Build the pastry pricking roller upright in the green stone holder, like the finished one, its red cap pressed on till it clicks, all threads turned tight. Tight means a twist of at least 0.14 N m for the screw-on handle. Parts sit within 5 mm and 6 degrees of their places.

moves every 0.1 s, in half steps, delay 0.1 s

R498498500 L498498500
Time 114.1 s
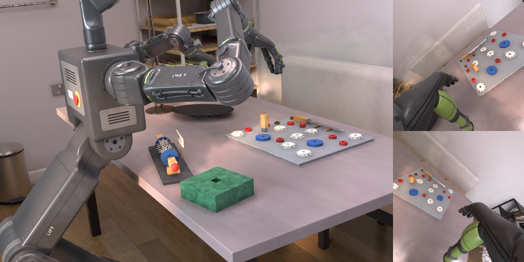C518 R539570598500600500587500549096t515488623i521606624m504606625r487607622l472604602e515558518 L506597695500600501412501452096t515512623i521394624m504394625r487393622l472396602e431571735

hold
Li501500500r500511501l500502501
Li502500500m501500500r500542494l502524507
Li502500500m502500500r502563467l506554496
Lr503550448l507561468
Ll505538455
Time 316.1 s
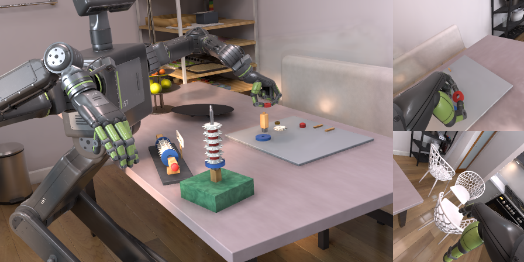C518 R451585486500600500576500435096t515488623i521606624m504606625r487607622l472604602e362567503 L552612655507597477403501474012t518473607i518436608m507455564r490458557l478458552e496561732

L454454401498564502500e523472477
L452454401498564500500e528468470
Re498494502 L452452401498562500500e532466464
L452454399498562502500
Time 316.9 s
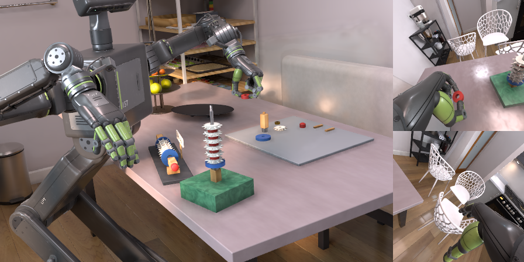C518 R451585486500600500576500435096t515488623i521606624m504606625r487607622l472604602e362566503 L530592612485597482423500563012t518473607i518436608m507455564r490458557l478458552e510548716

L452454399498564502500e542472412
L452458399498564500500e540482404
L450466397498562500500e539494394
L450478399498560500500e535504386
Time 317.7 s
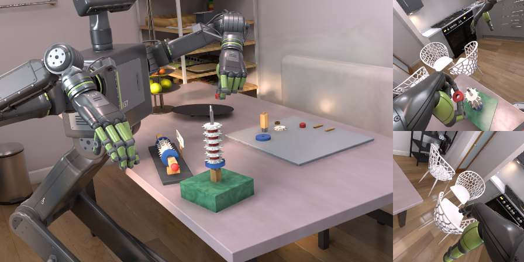C518 R452585486500600500576500435096t515488623i521606624m504606625r487607622l472604602e362566503 L510582571476597499492499600012t518473607i518436608m507455564r490458557l478458552e525544674

L491502487
hold
hold
L500498502
hold
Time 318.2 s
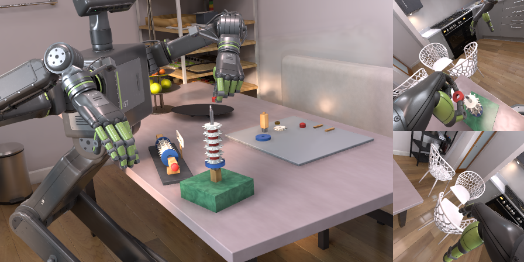C518 R452585486500600500576500436096t515488623i521606624m504606625r487607622l472604602e362566503 L508582568476597498491500600012t518473607i518436608m507455564r490458557l478458552e525543669

hold
hold
L500498504
L500498506
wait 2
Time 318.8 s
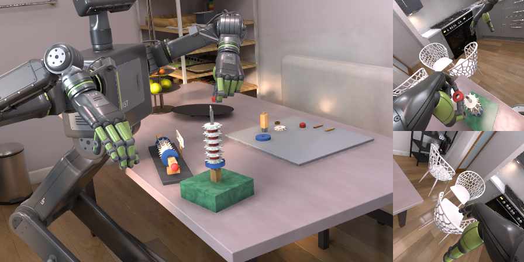C518 R452585486500600500576500435096t515488623i521606624m504606625r487607622l472604602e362566503 L508582568476597498491500600012t518473607i518436608m507455564r490458557l478458552e525543669

hold
L496500502
L490500501
L482502501
L476506498
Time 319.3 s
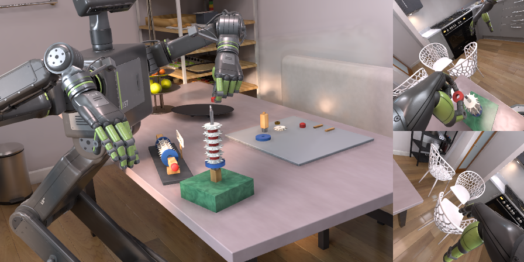C518 R452585486500600500576500435096t515488623i521606624m504606625r487607622l472604602e362566503 L507583568476597498491500600012t518473607i518436608m507455564r490458557l478458552e525543669

L482506499
L490506501
L498512504
L500520504500500502500
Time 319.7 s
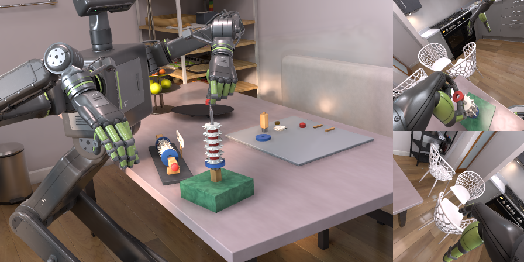C518 R452585486500600500576500435096t515488623i521606624m504606625r487607622l472604602e362566503 L503584568476597498491500600012t518473607i518436608m507455564r490458557l478458552e525543669

L502526502499500510500
L502530502499500518500
L502536502496500524500
L500540502496500526500
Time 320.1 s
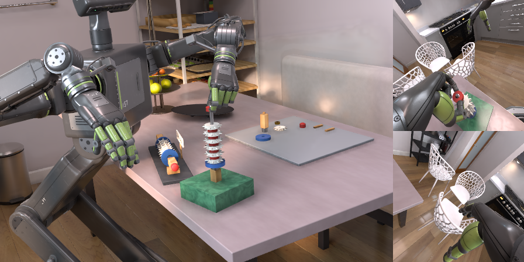C518 R452585486500600500576500435096t515488623i521606624m504606625r487607622l472604602e362566503 L503590568469595498492500600012t518472607i518436608m507455564r490458557l478458552e526548669

L500536502499500518500e506532502
L500526502i500504499e502512500
L500514502t500499500i500501500e500504498
Lt500501500i500499500e500504498
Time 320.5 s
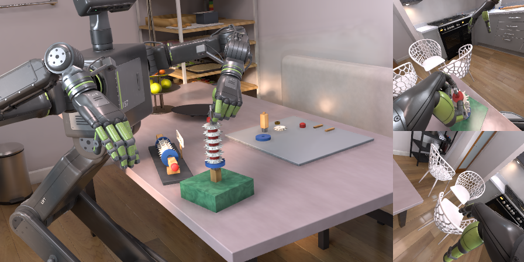C518 R452585486500600500576500436096t515488623i521606624m504606625r487607622l472604602e362566503 L503597568458590497492500600012t518472607i518436608m507455564r490458557l478458552e528556670

L500500502t500504501i500497500
Lt500506500i500495499
Lt499508500i499492499m500501505r500500503l500500502
Lt499504499i499494499m500500506r500501504l500502505
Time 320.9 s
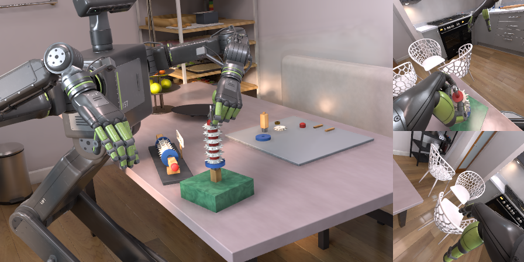C518 R452585486500600500576500435096t515488623i521606624m504606625r487607622l472604602e362566503 L503598568458591497492500600017t518476607i517432608m507455564r490458557l478458552e528556670

Lt499501499i499497500m500500506r500501503l500501504
Lm500500505r500502504
L500494502t500499500i500501500m500501504l500500502
L504486504r500501503
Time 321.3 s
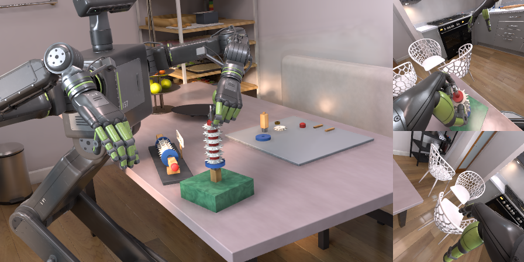C518 R452585486500600500576500436096t515488623i521606624m504606625r487607622l472604602e362566503 L503598568458591497492500600024t516480606i516426608m507456571r490460562l478460556e528556670

L516474505r500500502
L536468508l500500501
L563472518r500499501
L582478537500498500500r500499501l501501502
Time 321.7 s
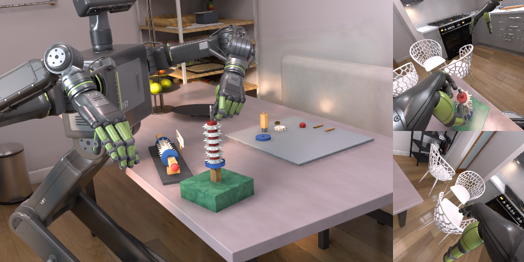C518 R452585486500600500576500435096t515488623i521606624m504606625r487607622l472604602e362566503 L507594568458591497492500600022t517479607i517427607m507457574r490461565l478460558e528556670

L579486573500494498500e496506558
L567492605500492496500t499507503i499492504e488502591
L554498620500490494500t498509505i498491506e479504605
L550502623500488494500i499492505e471508604
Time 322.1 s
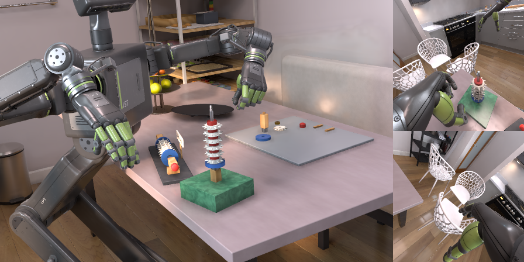C518 R452585486500600500576500436096t515488623i521606624m504606625r487607622l472604602e362566503 L525591585460591495487500599028t516483608i516423610m507457574r490460566l479461560e525558688

L548506623500488496500t499504503e466510598
L546510621502490496500
L546518621502490496500
L548522621502490496500
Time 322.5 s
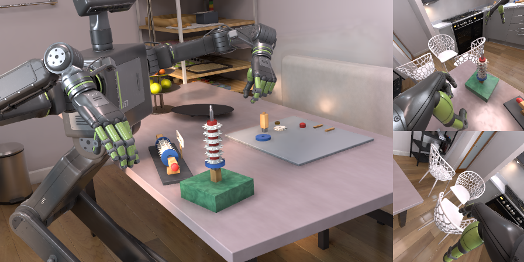C518 R452585486500600500576500435096t515488623i521606624m504606625r487607622l472604602e362566503 L534592608463593492479500598036t515489612i515418614m507457574r490460566l479461560e519560704

L548524621502490496500e451516571
L548524619502490494500e454510559
L548526619502490494500e455510553
L547526619502488496500e457510545
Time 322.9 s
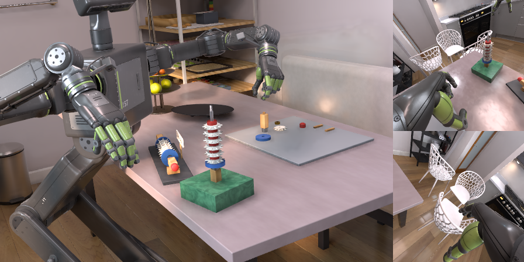C518 R452585486500600500576500435096t515488623i521606624m504606625r487607622l472604602e362566503 L546598637468594490471500596036t515489612i515418614m507457574r490460566l479461560e507564723

L547526619502488496500e462508538
L548528619502490496500e468510530
L549530617502490494500e475508522
L547536615502490494500
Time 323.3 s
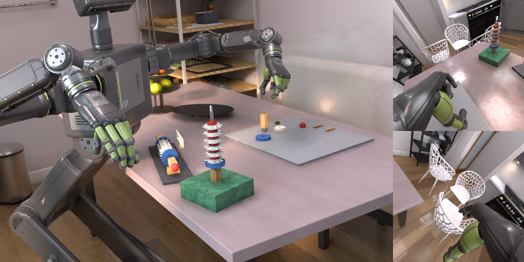C518 R451585486500600500576500435096t515488623i521606624m504606625r487607622l472604602e362566503 L555603659471595488464500593036t515489612i515418614m507457574r490460566l479461560e501566728

L545548611504488496500
L541560605504488496500
L538574597504490496500
L534582588504490494500
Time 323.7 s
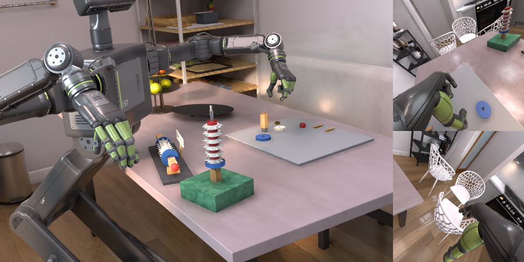C518 R452585487500600500576500435096t515488623i521606624m504606625r487607622l472604602e362566503 L565613683475596487456500590036t515489612i515418614m507457574r490460566l479461560e498568731

L531582576502490494500
L526574564502492496500
L519556547
L514538531502498498500
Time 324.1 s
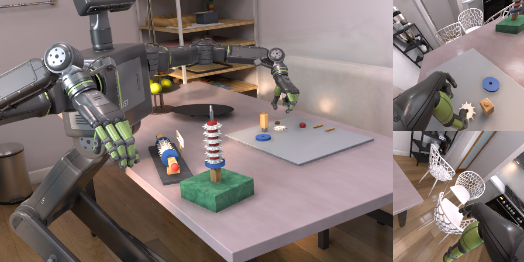C518 R452585487500600500576500435096t515488623i521606624m504606625r487607622l472604602e362566503 L572631700478597487450500587036t515489612i515418614m507457574r490460566l479461560e500573729

L509520517
L504508506
hold
hold
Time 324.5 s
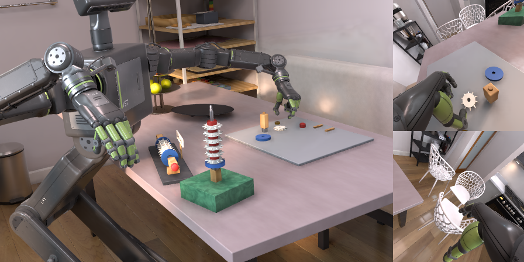C518 R452585487500600500576500435096t515488623i521606624m504606625r487607622l472604602e362566503 L574637705479597487449500586036t515489612i515418614m507457574r490460566l479461560e503576726

hold
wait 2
L500498496
hold
hold
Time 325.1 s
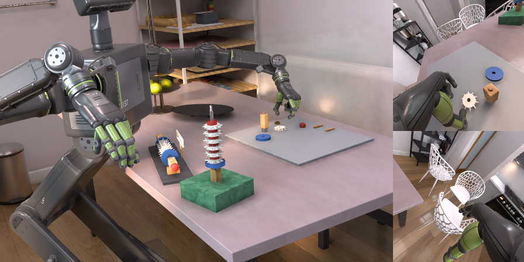C518 R452585487500600500576500435096t515488623i521606624m504606625r487607622l472604602e362566503 L574637704479597488449500586036t515489612i515418614m507457574r490460566l479461560e503576726

hold
L496502500
L494506498e498494504
L488518495
L483526491
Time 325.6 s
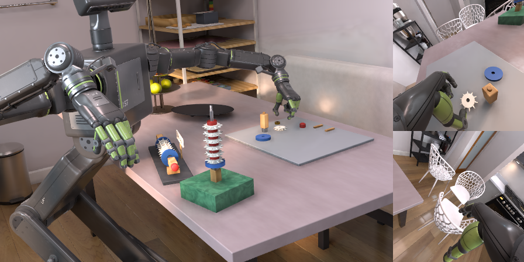C518 R452585487500600500576500435096t515488623i521606624m504606625r487607622l472604602e362566503 L574637704479597488449500586036t515489612i515418614m507457574r490460566l479461560e502575727

L482534493
L488534497
L494530498
L500522498
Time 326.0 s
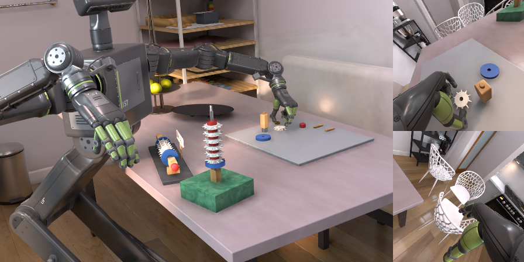C518 R452585487500600500576500435096t515488623i521606624m504606625r487607622l472604602e362566503 L571644703479597488449500586036t515489612i515418614m507457574r490460566l479461560e501576728

L502512500
L500506500t501495494i501505494
L498506498
L498508498t501496495i501504495
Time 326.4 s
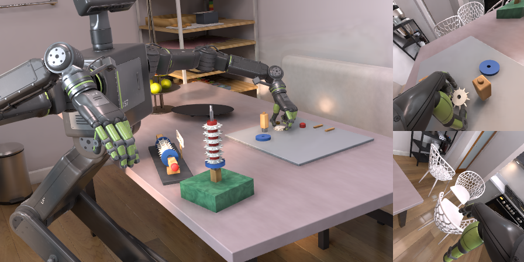C518 R452585487500600500576500435096t515488623i521606624m504606625r487607622l472604602e362566503 L571648703479597488449500586032t516486609i516421610m507457574r490460566l479461560e501578727

Lt500496498i500504499
Lt500495500i500505500
Lt501495500
Li501505500
